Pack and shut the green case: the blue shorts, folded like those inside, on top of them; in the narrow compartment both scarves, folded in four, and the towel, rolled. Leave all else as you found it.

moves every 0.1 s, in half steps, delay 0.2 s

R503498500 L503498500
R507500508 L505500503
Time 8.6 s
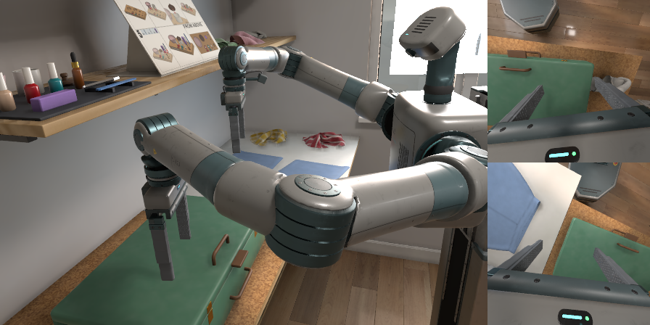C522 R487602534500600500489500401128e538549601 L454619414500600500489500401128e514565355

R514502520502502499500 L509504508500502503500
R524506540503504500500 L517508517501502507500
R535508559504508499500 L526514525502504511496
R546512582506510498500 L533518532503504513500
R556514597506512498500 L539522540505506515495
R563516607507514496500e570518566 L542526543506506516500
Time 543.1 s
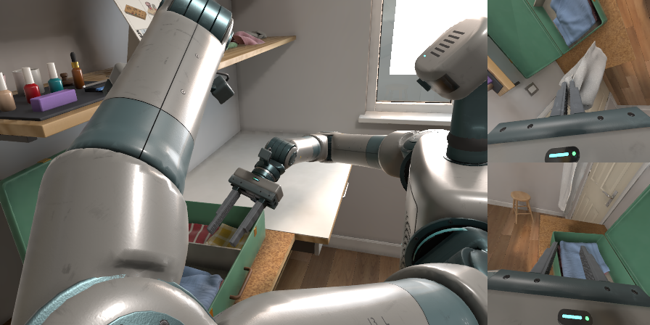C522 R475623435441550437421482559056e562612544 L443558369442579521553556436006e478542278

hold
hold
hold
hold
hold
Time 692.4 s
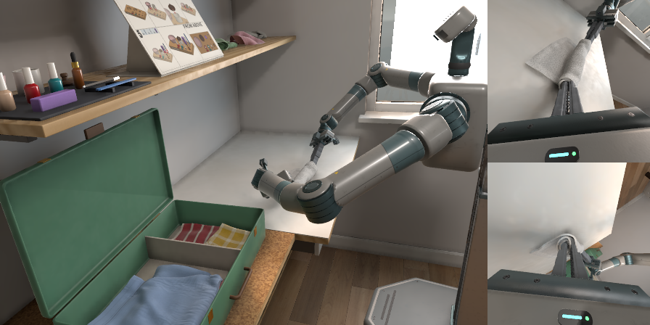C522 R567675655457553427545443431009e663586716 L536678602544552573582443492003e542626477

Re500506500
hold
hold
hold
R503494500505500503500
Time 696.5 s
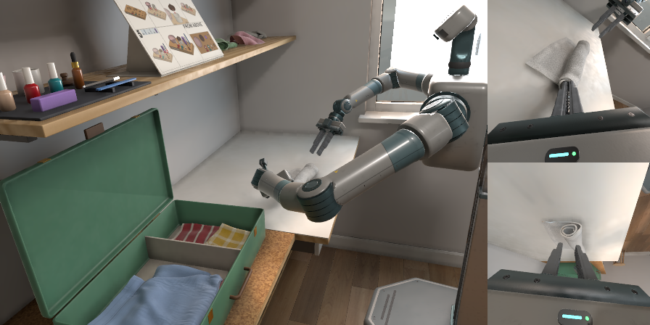C522 R571662657443567453562499422031e685593720 L535678602544553573582443492003e542625478

Re515564493
Re509564489
Re511566488
Re507564486
Re508566485
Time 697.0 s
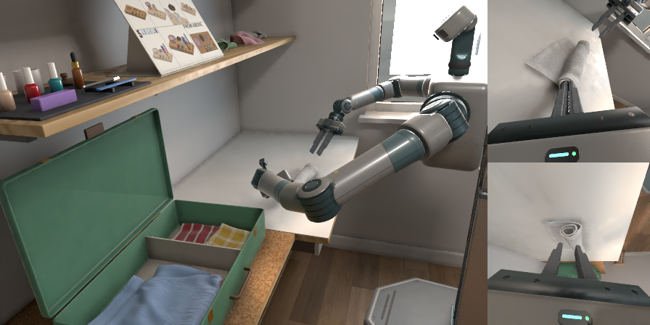C522 R571662657443567453562499422031e688605719 L535678602544553573582443492003e542625478

Re506568482
Re504568480
Re502570477
Re500570476
R502496499508500503505e497558479
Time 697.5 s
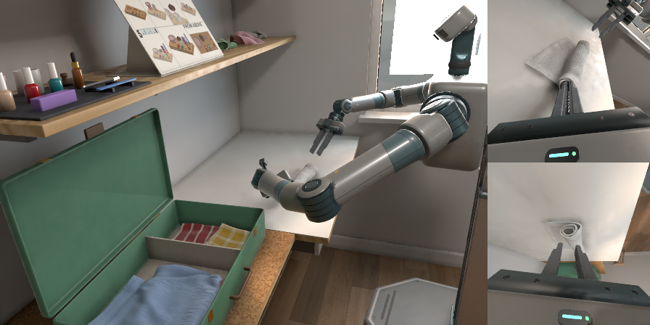C522 R571662657442567453562499422031e690617716 L535678602544552573582443492003e542625478

R500492497519496507500
R498486494530492511504
R498482491534490513500
R495480488537488513504
R495482485539488514500
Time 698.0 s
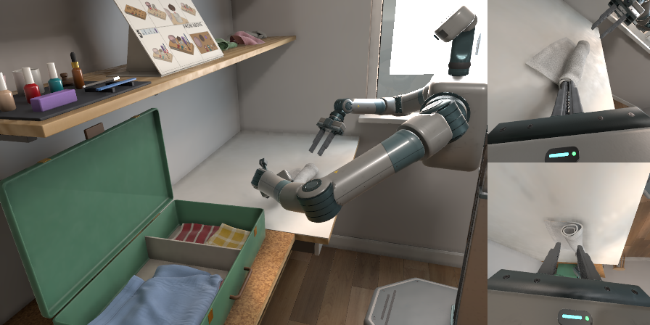C522 R571662657441569458563507423040e690627713 L535678602544553573582443492003e542626478

R494484484539488514505
R494484481539488514500
R493484480540488513504
R493486477540488513500
R493488477540488513505
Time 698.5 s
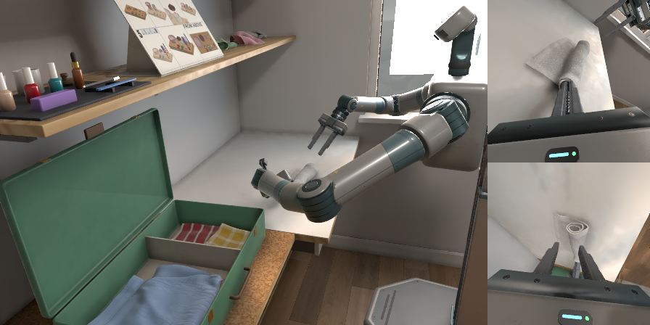C522 R569658655437573471568532433049e685626713 L535678602544552573582443492003e542626478

R493490480539488514500
R493492480539488514504
R494494481539488512500
R493496480539488509504e453504488
R492496478541488505500e443498488
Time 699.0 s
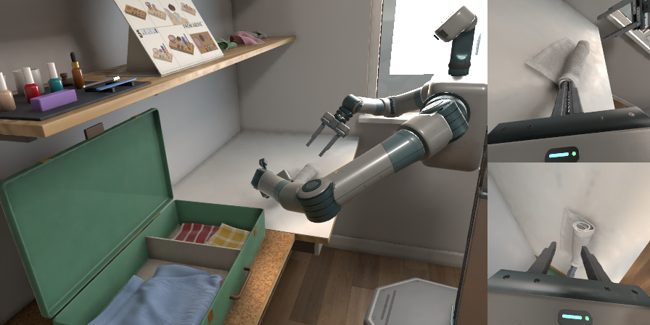C522 R568657650432572485568554451062e678627711 L535678602544552573582443492003e542626478

R492498478541486505504
R492498478542486503500
R492500478542486503504
R489500478541486502500
R488500476539486503504
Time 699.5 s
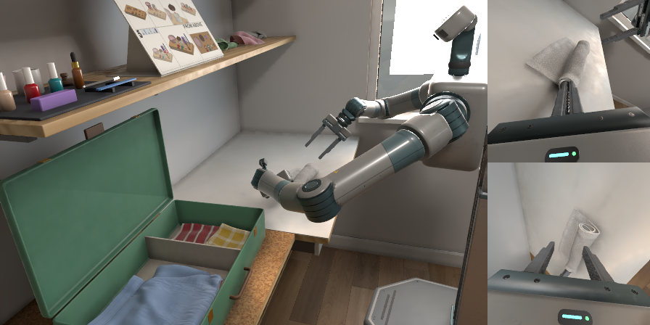C522 R566656646430571499569568474070e668628708 L535678602544552573582443492003e542626478

R488498476539486503500
R488498476541488505504e439498475
R488500476541488505500
R486500478541486505504
R487500479541486502500
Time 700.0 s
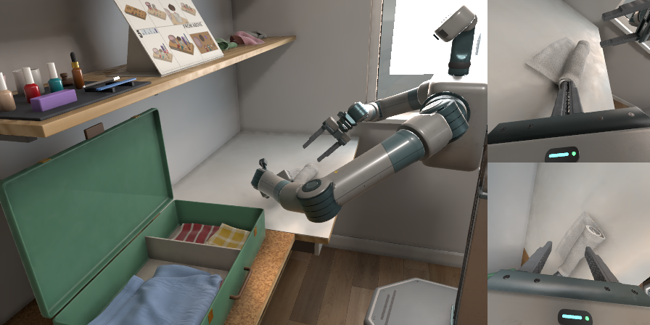C522 R563657642428568512569573501082e657629704 L535678602544552573582443492003e542625478

R486500480538486502503e439470481
R487498479537488503500e424422491
R489498484534490503503e411368497
R490500488535490501500e405354487
R491502492537490497503e407368472
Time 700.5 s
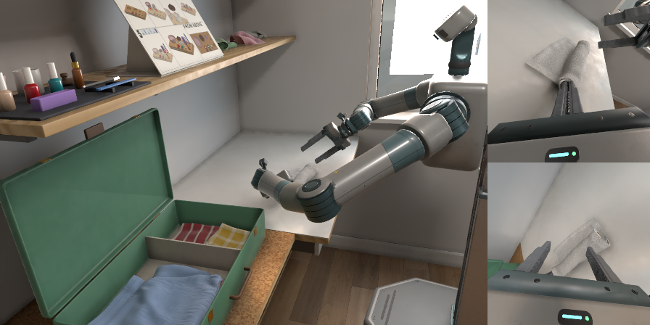C522 R560657638425562522566571527089e645625699 L535678602544552573582443492003e542626478

R489504493540490495500e415396462
R488504492540488492503e423418453
R487506490540488492500e428436446
R487506490542490493500e429446442
R485508489542490493500e434456441
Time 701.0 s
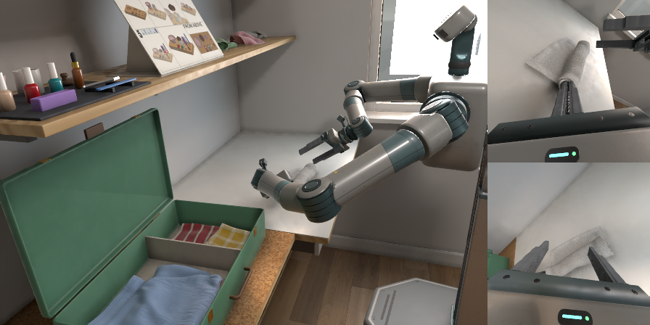C522 R557658635423555532563561548098e627601694 L535678602544552573582443492003e542625478

R485510489540490495505e437464436
R485512489540488495500e443468436
R485512489540488495503e447472438
R484512490542488493500e448476434
R484514490542490493500e451484434
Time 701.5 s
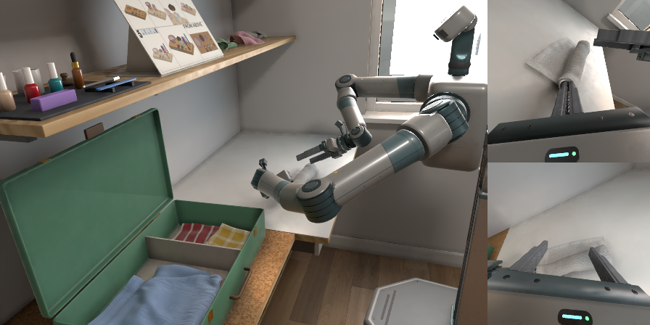C522 R554660633422548540561541568103e614592682 L535678602544552573582443492003e542626478

R484516490542490493500e454488434
R482516492540490495505e458490436
R485516492537490494500e462492438
R485512495534490497500 L503498500
R489510496529492497500
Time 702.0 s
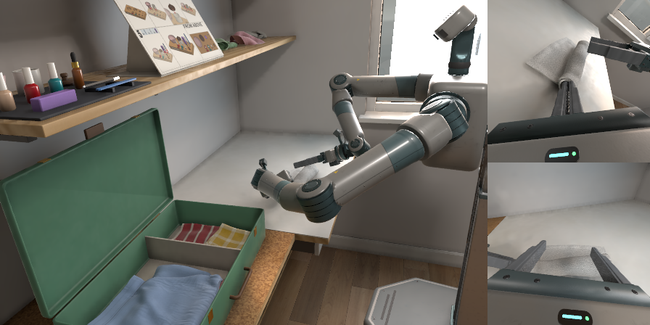C522 R550663631420539547556518581111e604589669 L535678602544552573582443492003e542625478

R492508497521494497500
hold
hold
hold
hold
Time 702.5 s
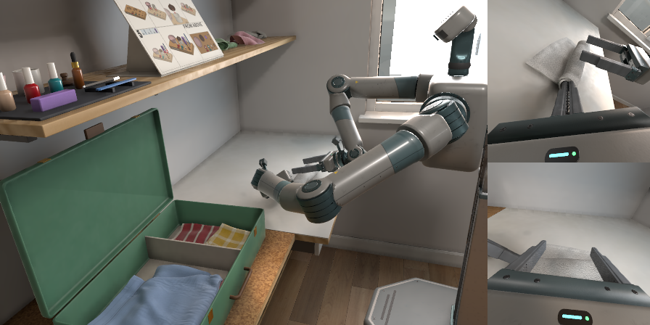C522 R548666630419531549552501585111e599589660 L535678602544552573582443492003e542626478

hold
R503502500e498498494
R503506500501500502500e494500487
R503512500e492502481
R503516500503500503500e490506479
R501520502503500503500e489506475
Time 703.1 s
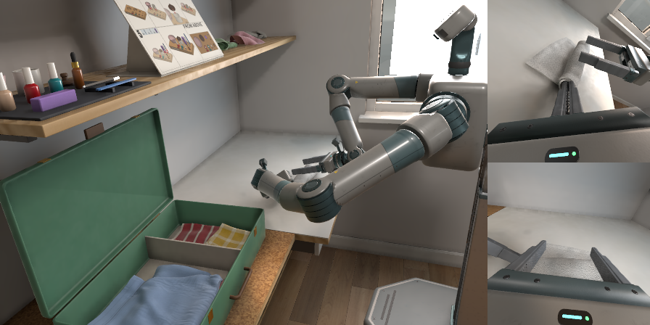C522 R548666630419531549552500586111e599588659 L535678602544552573582443492003e542625478

R501524502503500503500e488510471
R501526502501500504500e488510471
R503528500502498506500e487514466
R501526502e489512472
R503524500503500503500e491516474
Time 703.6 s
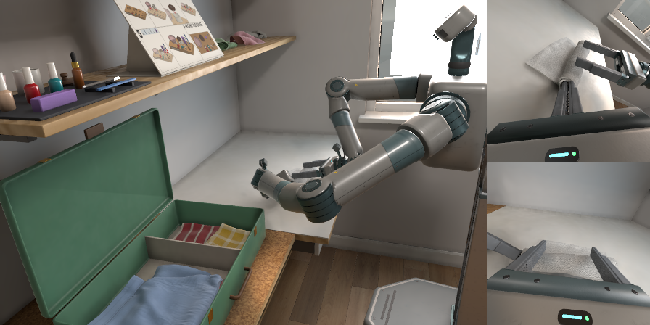C522 R547671630418528550552500586111e597590654 L535678602544552573582443492003e542625478

R503518500503500503500e493514480
R503514500e495512485
hold
hold
hold
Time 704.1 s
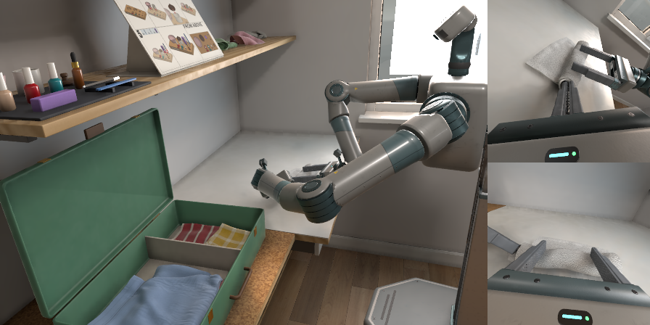C522 R547675630417525550551500586111e595592649 L535678602544552573582443492003e542625478

hold
L503498500500500500510
L503498500500500500504
L503498500498500501496
hold
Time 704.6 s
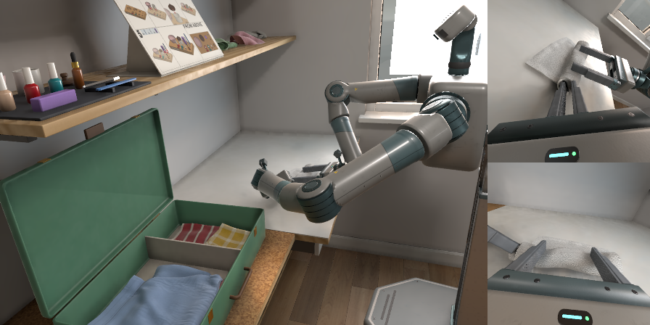C522 R547676630417525550551500586111e595593649 L535679602544552573582443492013e542625478

hold
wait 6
L503498503
hold
hold
L499496496
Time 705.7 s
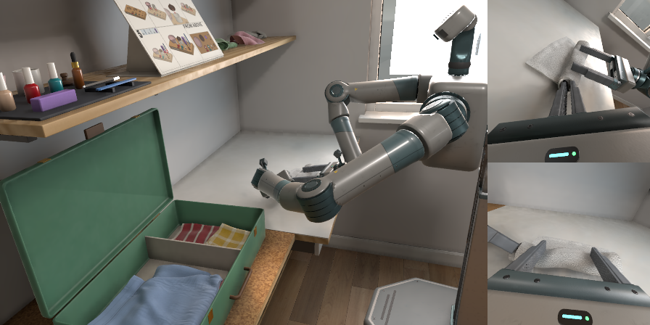C522 R547676630417525550551500586111e595593649 L535679602544553572582443492010e541625478

L497494490
L492490481503500500500
L486486475
L481480466
L479476460
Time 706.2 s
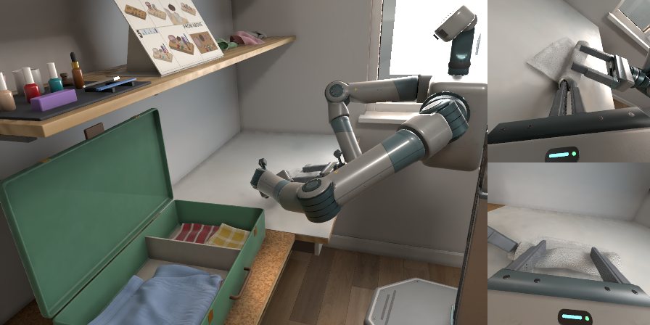C522 R547676630417525550551500586111e595593649 L534678600544553573582443492010e542625477

L479474463501502502500
L480474470502504506503
L480476477505506509500
L479478481506508510505
L481482484508510512500
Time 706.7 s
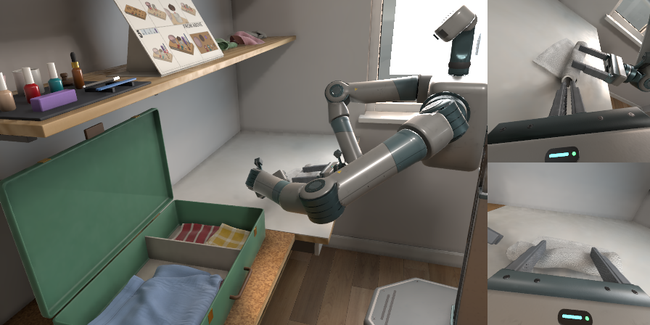C522 R547676630417525550551500586111e595593649 L530674593544552573583444490010e543623472

L481482487509510513506
L480484489507510515500
L481484490507510515500
L481486493507510515500
L482488494507510515504
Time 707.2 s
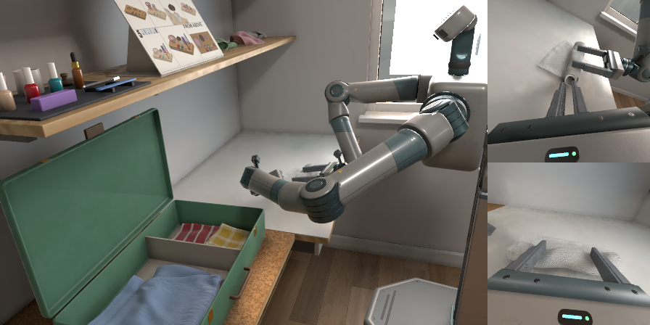C522 R547676630417525550551500586111e595593649 L525670590544552573586452482016e543622471

L482490497509508513500
L483492499508508512500
L489494499505506509500
L493496501504506507500
L496496501
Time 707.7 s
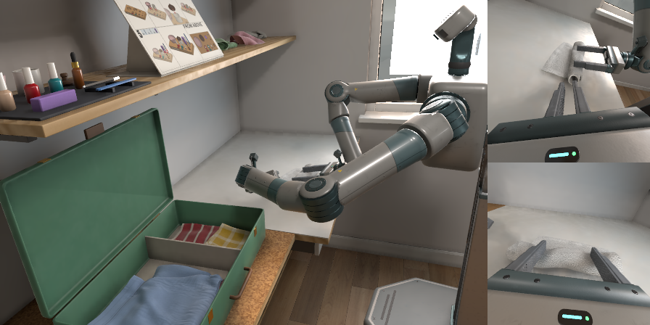C522 R547676630417525550551500586111e595593649 L521669589544552573589462474020e542621472

hold
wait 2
R500498503
R497498505
R491498508500502500500
R488498510
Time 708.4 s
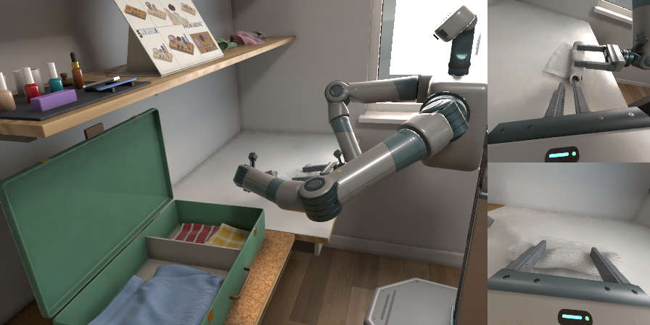C522 R547676630417525550551500586111e595593649 L520668589544552573589464472020e542622473

R484498511
R480498514500502500500
R480498514
R479498515500502500500
R479498515
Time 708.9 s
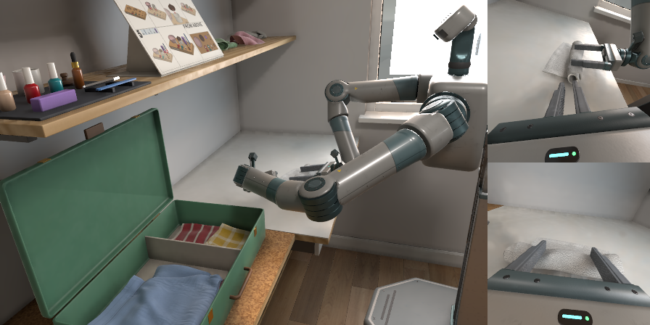C522 R544676632417525550552500585111e595592650 L520668589544552573589464472020e542622473

R479498515498502501500
R479500515e500496500
R477500517
R477500517500502500500
R479500515
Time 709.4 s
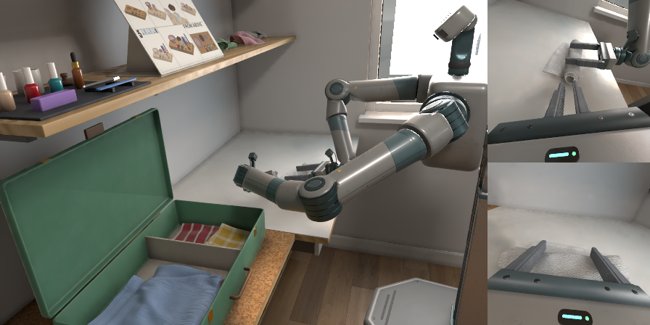C522 R540676635418525551553500585111e596591651 L520668589544552573589464472020e542622473

R479500515
R479502515
R478502514
R479502515500502500500
R480502514
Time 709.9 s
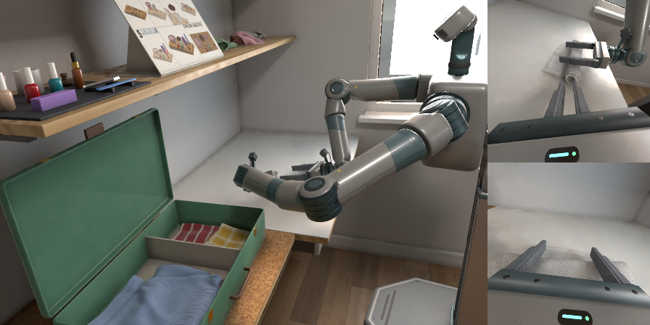C522 R535676638419525552554500584111e596590652 L520668589544552573589464472020e542622473

R482502513
R485502510
R491502508
hold
hold
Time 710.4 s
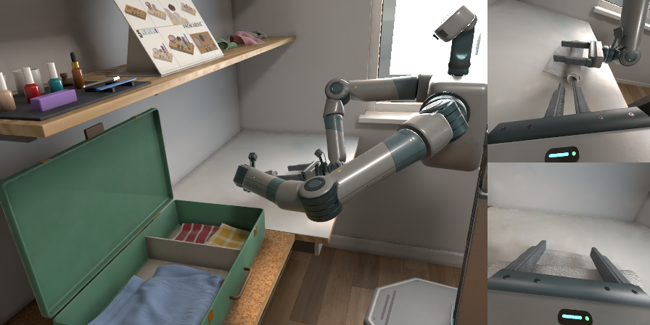C522 R531677640419525553555500584111e596591653 L520668589544552573589464472020e542622473

R501498502
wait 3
R506492498
R509488495e496490493
R516482491
R522476486
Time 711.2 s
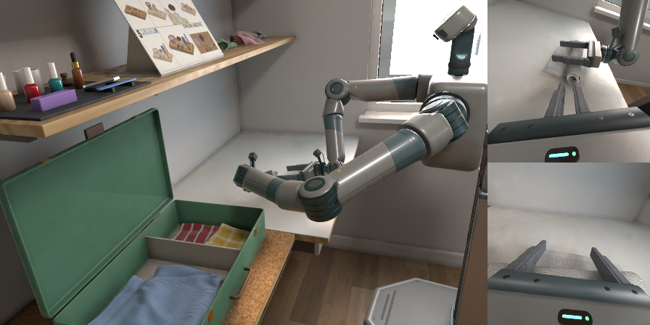C522 R530677641419525553555500584111e596591653 L520668589544552573589464472020e542622473

R530472482499498498500
R536472480
R540474479499498498500
R543476476497498497500
R544480475497496497500e499484496
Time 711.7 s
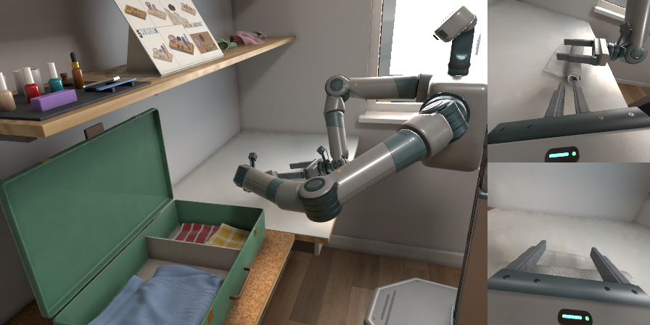C522 R534673638419526552554500584111e596587653 L520668589544552573589464472020e542622473

R546484474497496497500
R550490473497496497500
R550496473497498497500
R546502474497500497500
R540510476
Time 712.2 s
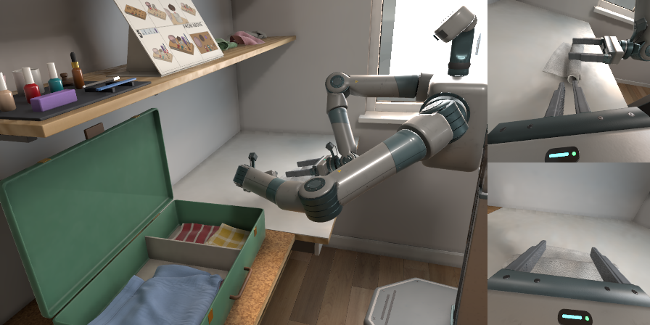C522 R542670633418529550552500585111e596584652 L520668589544552573589464472020e542622473

R530518482
R519526489e495526488
R510528497500500500500e497524490
R506526500
R504520499
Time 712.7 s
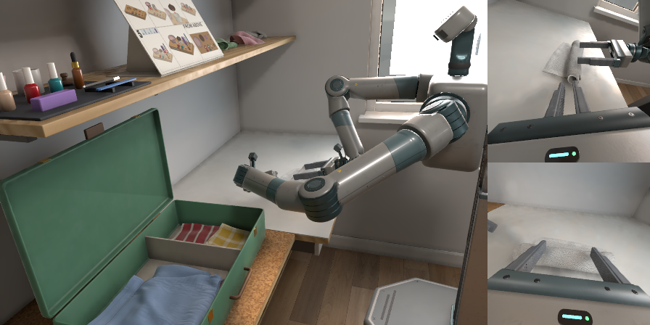C522 R549672629419530549552500585111e595588651 L520668589544552573589464472020e542622473

hold
R503502500
hold
hold
hold
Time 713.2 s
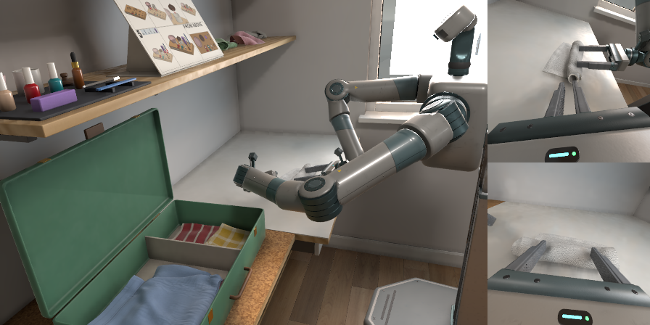C522 R550676629419530549552500585111e595591650 L520668589544552573589464472020e542622473

hold
hold
R503498503
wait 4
R501498502
R497498503
R492500507
R488500508
R484500511501500502500
